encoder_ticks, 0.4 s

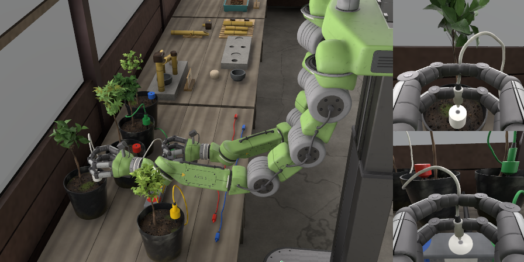R joints -28 -3 4 85 75 33 -1, 627 -39 922, 100 0 0, 0 -100 0, 0, tips 20 -6 131, 18 6 131, -18 10 128, -18 -12 128. L joints 4 15 18 67 57 -18 43, 799 199 1044, 99 -14 0, -14 -99 1, 0, tips 19 7 130, 18 -5 130, -18 -11 128, -18 11 128. Torso joints 727. Base. Camera 237 1350 1969, 15 -81 -56, -99 -15 -4
1725,2017,2092,3019,2897,2429,2039,0,20,-6,131,18,6,131,-18,10,128,-18,-12,128,2097,2213,2254,2813,2698,1845,2540,0,19,7,130,18,-5,130,-18,-11,128,-18,11,128,727,0,0,2048

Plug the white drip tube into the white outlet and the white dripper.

1726,2017,2092,3020,2898,2427,2038,0,19,19,106,18,-31,90,-18,-25,97,-18,24,97,2095,2213,2256,2811,2693,1847,2543,0,18,-18,107,18,31,92,-18,24,97,-18,-23,97,727,0,0,2048
